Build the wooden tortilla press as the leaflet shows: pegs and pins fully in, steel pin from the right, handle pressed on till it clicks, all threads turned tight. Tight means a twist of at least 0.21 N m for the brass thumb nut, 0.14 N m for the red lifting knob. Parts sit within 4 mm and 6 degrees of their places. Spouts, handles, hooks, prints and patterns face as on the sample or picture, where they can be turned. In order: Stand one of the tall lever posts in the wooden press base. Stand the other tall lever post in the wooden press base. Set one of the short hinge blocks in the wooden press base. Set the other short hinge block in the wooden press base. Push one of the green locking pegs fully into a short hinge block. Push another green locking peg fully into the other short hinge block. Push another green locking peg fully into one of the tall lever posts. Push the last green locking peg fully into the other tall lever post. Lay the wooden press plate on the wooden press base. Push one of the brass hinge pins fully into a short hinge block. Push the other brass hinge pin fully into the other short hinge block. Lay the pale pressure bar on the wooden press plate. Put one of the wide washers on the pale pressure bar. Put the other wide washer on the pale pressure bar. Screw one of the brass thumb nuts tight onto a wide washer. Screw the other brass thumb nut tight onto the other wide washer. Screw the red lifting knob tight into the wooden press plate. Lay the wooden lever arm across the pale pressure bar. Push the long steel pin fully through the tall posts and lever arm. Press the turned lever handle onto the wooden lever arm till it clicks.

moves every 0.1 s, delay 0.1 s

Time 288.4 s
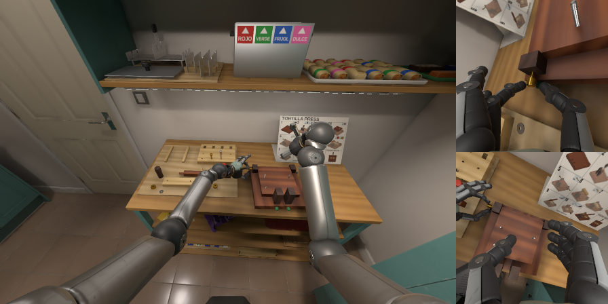C542 R572615380502583556591475534053t500464645i523535647m500535647r477535646e570626281 L526666401566552554510565424023t500522645i523421645m500482646r477421644e456618289 E500541

L491491505i500486492m500499500r500484490
L496488507t500498499i500487491r500485490
L499488507i500491493m500499501r500490493
L500492504i500492493r500493495
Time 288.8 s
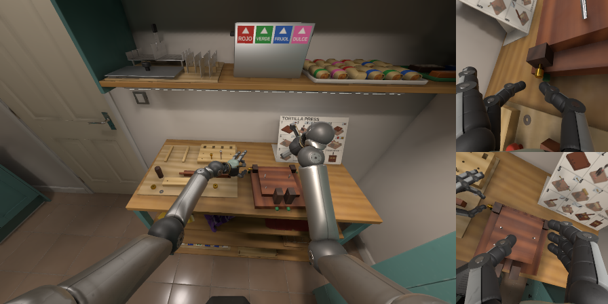C542 R572615380502583556591475534053t500464645i523535647m500535647r477535646e570626281 L523663403566552554510565425022t500521645i523407637m500482646r477405635e455617291 E500541

Li500494495r500496497
Lr500498498
Lr500499499
Lr500499499
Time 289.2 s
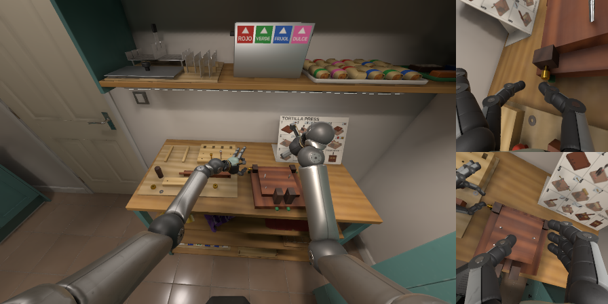C542 R572615380502583556591475534053t500464645i523535647m500535647r477535646e570626281 L523662405566552554510565424022t500520645i523398630m500481647r477398630e455615292 E500541

Lr500497497
hold
L500498498
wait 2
L499499498
hold
L500499499
L502498499
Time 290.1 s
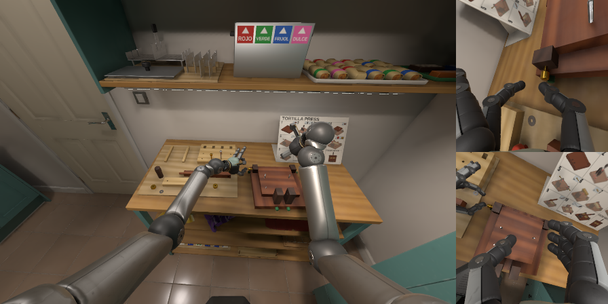C542 R572615380502583556591475534053t500464645i523535647m500535647r477535646e570626281 L523662404566552554510565424022t500520645i523398629m500481647r477399631e455616292 E500541

L504497499
L505498499
L506498499
L507498498
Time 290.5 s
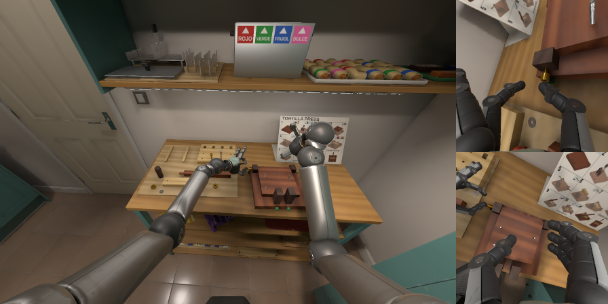C542 R572615380502583556591475534053t500464645i523535647m500535647r477535646e570626281 L524662405566552554510565424022t500520644i523398629m500481647r477399631e456615292 E500541

L508498498t500501501
L509498498
L510498498t500502501
L510497498
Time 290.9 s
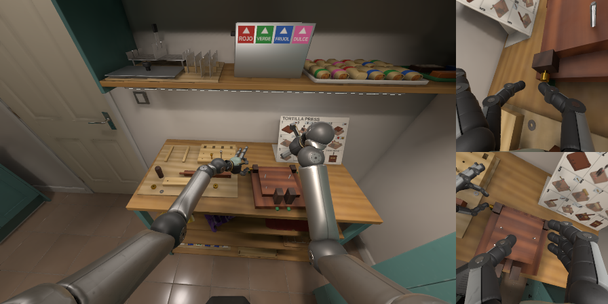C542 R572615380502583556591475534053t500464645i523535647m500535647r477535646e570626281 L526662405566553554510565424021t500520644i523398629m500481647r477399631e457614293 E500541

L508497498t500502501
hold
hold
hold
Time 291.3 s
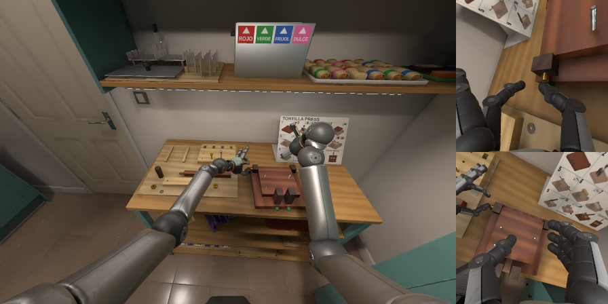C542 R572615380502583556591474534053t500464645i523535647m500535647r477535646e570626281 L527662405566553554510564424022t500520645i523398629m500481647r477399631e458614293 E500541

hold
Rt500495501i500509501m500505501r500508502
Rt500483504i500524501m500517503r500525502 Lt500503502
Rt500470503i500547495m500530502r500549493
Rt500466499i500550488m500533499r500554484
Ri500537486m500523497r500537486
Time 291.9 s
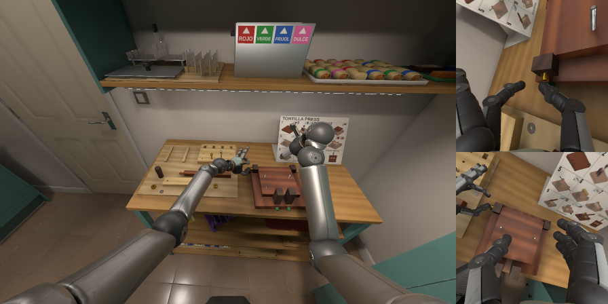C542 R572615380502583556591474534083t500450649i523559649m500551650r477560648e570626281 L527662405566553554510565424022t500520645i523398629m500481647r477399631e458614293 E500541

Rt500485496i500519489r500519489 Lt500503501
Rt500493497i500512491r500509493
Ri500509493r500507494
Rt500500499m500499499r500505496
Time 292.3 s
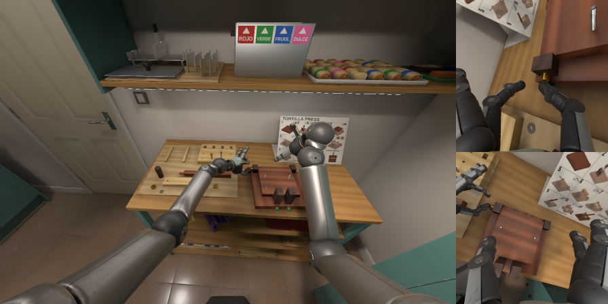C542 R572615380502583556591474534126t500426646i523596634m500573647r477598633e570626281 L527662405566553553510564424022t500520645i523398629m500481647r477399631e458614293 E500541

R496501500500497498500t500504500m500496500 L503497498
R491502503501492495500t500507500m500493500 L499494498t500504501m500499500
R484504506502486491500t500510500m500491500 L493485498500500499500t500506501m500497500
R478506507502481488500t500511500m500490500 L486475498498498499500t500506500
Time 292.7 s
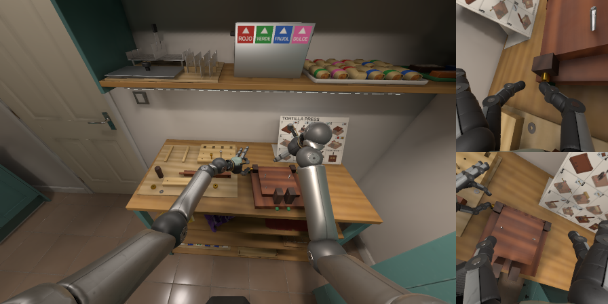C542 R570616381502582557588471538122t500429645i523602629m500569647r477603629e569626281 L527661405566553553510565424023t500521646i523398629m500481647r477399631e457614292 E500541

R473507508502478486500t500509500m500489500 L478465497493492500500t500502500m500498500
R471507509503477485500t500507500m500489500 L472460495489486500500t500499499
R470507510503476484500t500506500m500489500 L464465493485481499500
R472508510503477483500t500506499m500490499 L455478491483477499500t500498499
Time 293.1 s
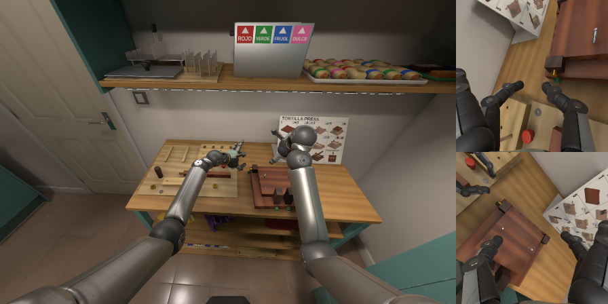C542 R559619385500580560564454561098t500440645i523602629m500556647r477603629e563628279 L518648404560557555519557420030t500526646i523398629m500478647r477399631e456618288 E500541

R473508510503477483500t500507499m500489499 L448488490483475499500
R473508510503477484500t500508500m500489500 L444494489484474499500
R472508510504477484500t500508500m500489500 L442497489486473499500t500499500
R471508509504477483500t500509500m500488500 L442498488487472500500
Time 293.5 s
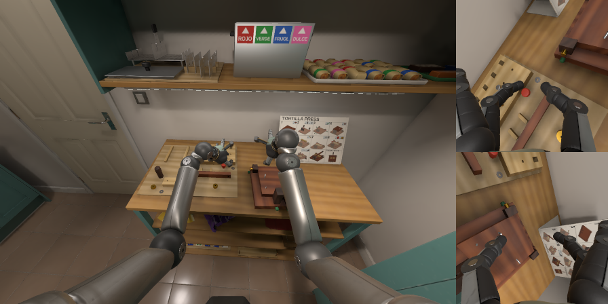C542 R547623390499578563526440575078t500447645i523602629m500543646r477603629e559628279 L496642400541570558549537421028t500524645i523398629m500478647r477399631e456623283 E500541

R472508509504478483500t500509500m500488500 L441498488488471500500
R473508510504478483500t500509500m500488500 L442498489490471499500
R473508510504478482500t500509500m500489500 L442499489492471499500
R473508510504478482500t500509500m500495500 L442498490493470500500
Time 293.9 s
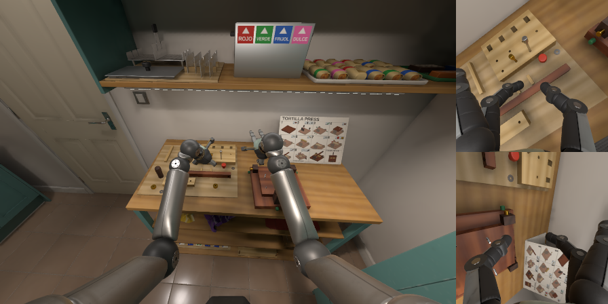C542 R535627395497574567484434573055t500456645i523602629m500529647r477603629e560627280 L471641395518580558579523443028t500523645i523398629m500478647r477399631e451627279 E500541

R473508509504479482500t500510500m500496500 L441498489494470501500
R472508509504479482500t500511500 L442498489496470501500
R473508510504479481500t500512500 L443498489498470501500
R473508510504479481500t500503499m500494499r500499501 L447498490499472501500
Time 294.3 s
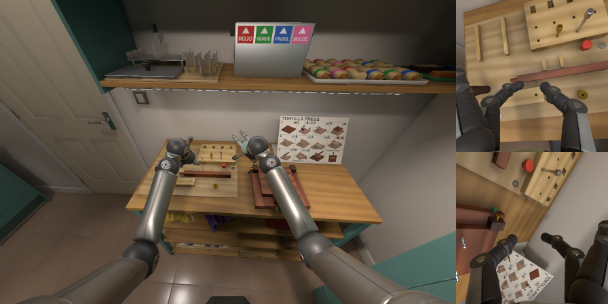C542 R523631400496572570444440558038t500467645i523602629m500523646r477603629e563624284 L445641390493585553596519481028t500523645i523398629m500478647r477399631e435628278 E500541

R473508510504479481500t500511497i500496503m500482494r500496504 L458498492500478501500
R474508509504479481500t500503500i500501500m500501500r500500499 L472498495500486501500
R474508509505479481500t500504500i500501499m500499500r500500499 L487498497500493501500
R475509510505480481500t500501501m500509503r500502498 L497499498
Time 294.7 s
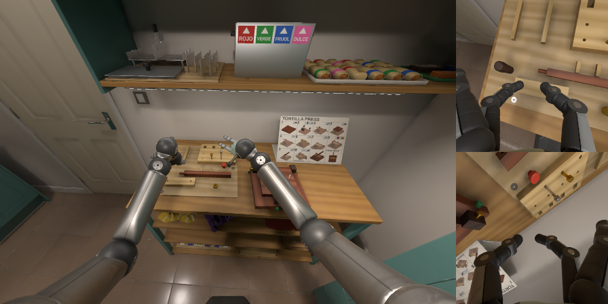C542 R511635404494569572415459532018t500476644i523600631m500512644r477600631e566618292 L427641387476585548597520513028t500523645i523398629m500478647r477399631e422626278 E500541

R477511509505481481500 L501499499500499500500
R480512507504482482500
R487511504503486486500
R493508502502491491500
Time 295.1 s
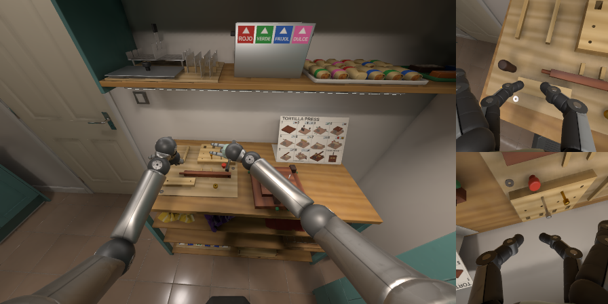C542 R501640409492565575401485503026t500477645i523602629m500520646r477603629e566610299 L426641387475585547597520516028t500523645i523398629m500478647r477399631e421625278 E500541

R497505500502495496500m500501500
R500500499501498499500
hold
hold
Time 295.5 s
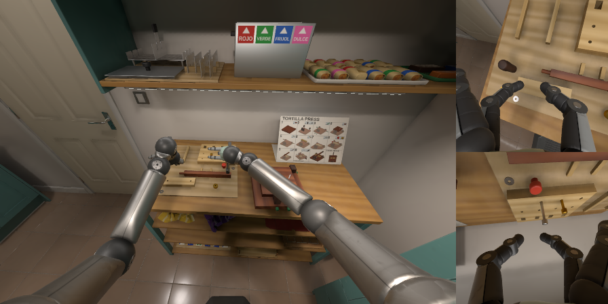C542 R498642410491564576400493494026t500477645i523602629m500521647r477603629e566608300 L426641387475585547597520516028t500523645i523398629m500478647r477399631e421625278 E500541

hold
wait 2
R502499498 L502499499
hold
hold
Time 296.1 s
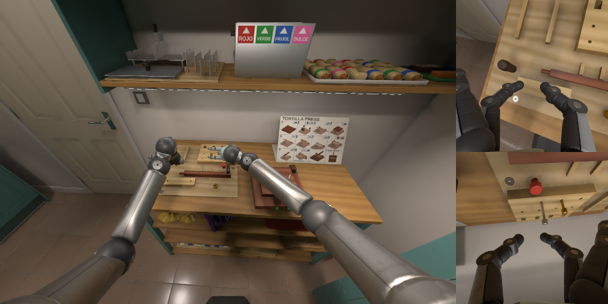C542 R499642409491564576400493494027t500477645i523602629m500521647r477603629e567609300 L426641387475585547597520516028t500523645i523398629m500478647r477399631e421625278 E500541

hold
B501503500
B505514500
B511529499
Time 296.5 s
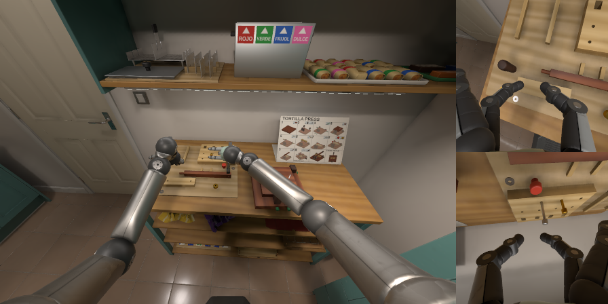C542 R499642409491564576400493494027t500477645i523602629m500521647r477603629e566609300 L426640387475585547597520516028t500523645i523398629m500478647r477399631e420625278 E500541

B517542499
B518546500
B517544500
B513534500
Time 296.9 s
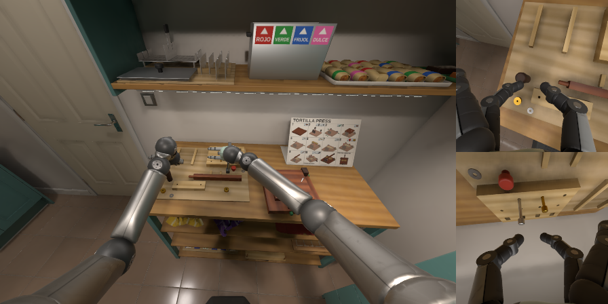C542 R499643409491564576400493494027t500477645i523602629m500521647r477602629e569608299 L426641387475585546597520516028t500523645i523398629m500478647r477399631e424625277 E500541

B507518500
hold
hold
hold
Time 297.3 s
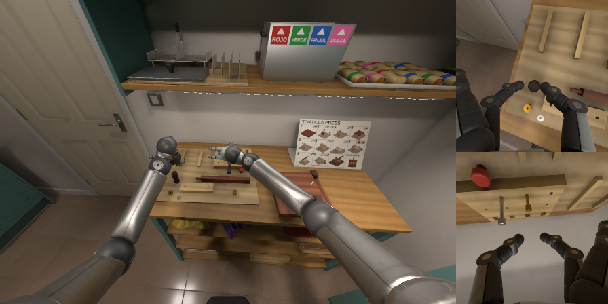C542 R500642409492564576400493495027t500477645i523602629m500522647r477603629e569609299 L428641387475585547597520515028t500523645i523398629m500478647r477399631e422625278 E500541

hold
hold
hold
hold
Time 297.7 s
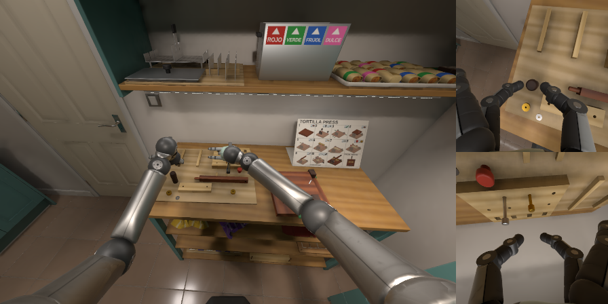C542 R499642409491564576400493494027t500477645i523602629m500522647r477603629e567609300 L426641387475585547597520516028t500523645i523398629m500478647r477399631e421625278 E500541

hold
hold
R501500499
R500504501
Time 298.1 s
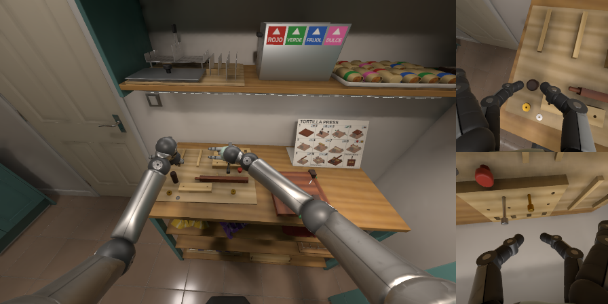C542 R499642409491564576400493494027t500477645i523602629m500522647r477603629e566609300 L426641387475585547597520515028t500523645i523398629m500478647r477399631e421625278 E500541

R499509503
R499517506
R499524508
R500526509
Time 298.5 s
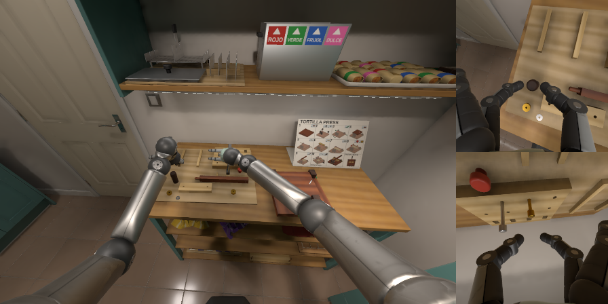C542 R498648412491564576400493495027t500477645i523602629m500522647r477603629e565608301 L426641387475585547597520516028t500523645i523398629m500478647r477399631e421625278 E500541

R500524509
R499519508
R500513506t500502500m500498500
R500507503t500505500m500495500
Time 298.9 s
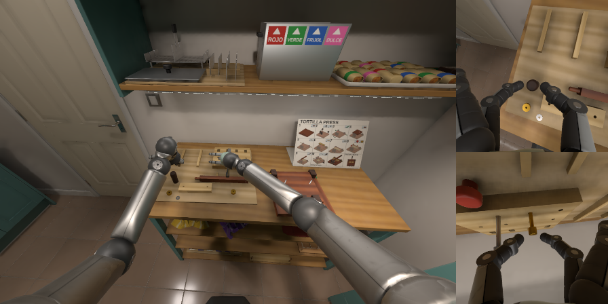C542 R498658416491564576400493494027t500477645i523602629m500521647r477602629e560607302 L426641387475585547597520516028t500523645i523398629m500478647r477399631e421625278 E500541

R501504502
Rt500505500m500495500
Rt500505500m500495500
Rt500505500m500495500
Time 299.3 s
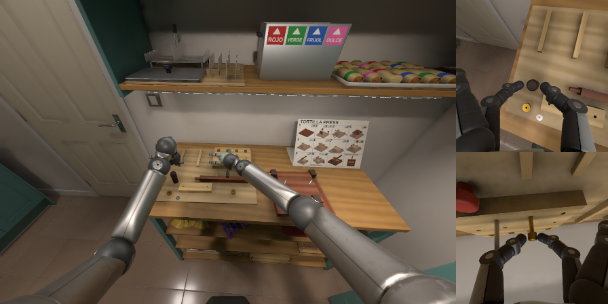C542 R498660417491564576400493494017t500482645i523602629m500516647r477602629e558607302 L426641387475585547597520516028t500523645i523398629m500478647r477399631e421625278 E500541

Rt500505500m500495500
Rt500505498m500492497
Rt500515493i500496504m500476487r500496504
Rt500524487i500494505m500463476r500494505
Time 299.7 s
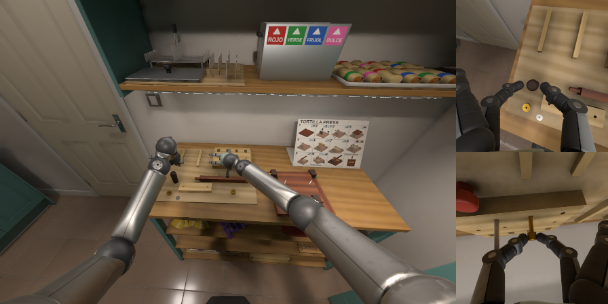C542 R498660417491564576400493494011t500485645i523602629m500514647r477602629e558607302 L426641387475585547597520516028t500523645i523398629m500478647r477399631e421625278 E500541

Rt500526485i500494505m500460473r500494505
Rt500526485i500494505r500494505
Ri500494505r500494505
R501498498t500525486i500493505r500493505
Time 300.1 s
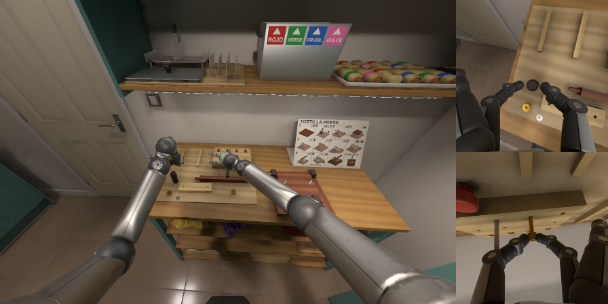C542 R498660417491564576400493494008t500487644i523596635m500513646r477596635e558607302 L426641387475585547597520516028t500523645i523398629m500478647r477399631e421625278 E500541

R501494498r500494504
R501489499
R501481499i500496502r500495503
R501474499i500495503r500495503
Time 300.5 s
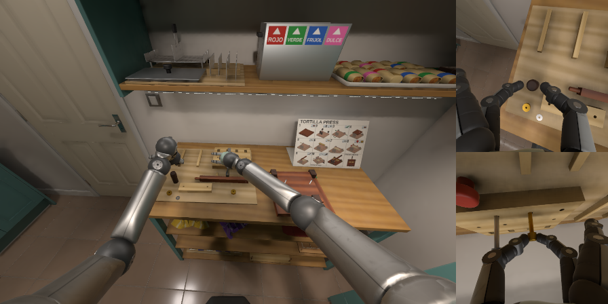C542 R498657417491564576400493494008t500487644i523589640m500513646r477589640e558606302 L426641387475585547597520516028t500523645i523398629m500478647r477399631e421625278 E500541

R501468499
R500463499i500495503m500460473r500497502
R500457499
R501456499
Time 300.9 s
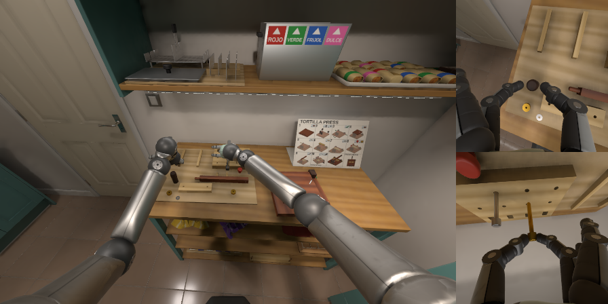C542 R498643417491564576400493494008t500487644i523584643m500513646r477584643e561605303 L426641387475585547597520516028t500523645i523398629m500478647r477399631e421625278 E500541

R501463499
R501475498r500501499
R501487499
R500495499
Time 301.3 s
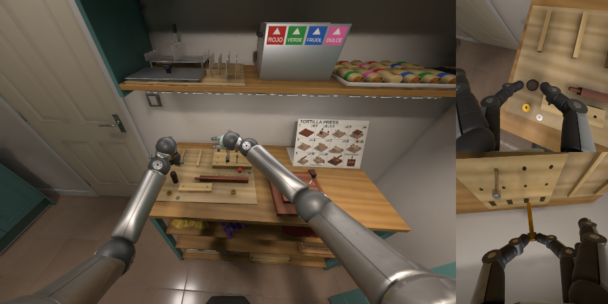C542 R498630417491564576400493494008t500487644i523582644m500513646r477584643e562602305 L426641387475585547597520516028t500523645i523398629m500478647r477399631e421625278 E500541

Rr500498501
hold
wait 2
B500498500
B501489498
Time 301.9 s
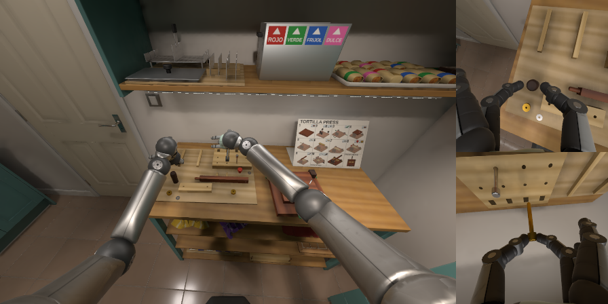C542 R498629417491564576400493494008t500487644i523582644m500513646r477582643e561602305 L426641387475585547597520516028t500523645i523398629m500478647r477399631e421625278 E500541

B502477496
B503465494
B504455493
B505447491
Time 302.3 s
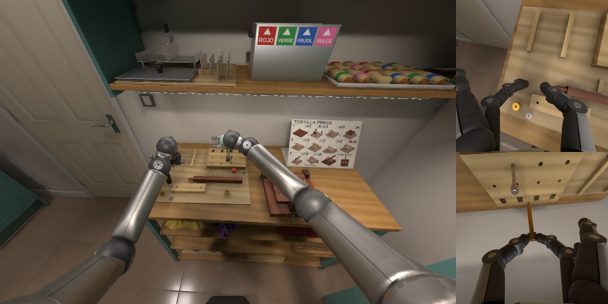C542 R499630417492564576400493495008t500487644i523582644m500513646r477582644e561602305 L428641387475585547597520515028t500523645i523398629m500478647r477399631e420625278 E500541

B505441490
B505436489
B505434489
B505435489
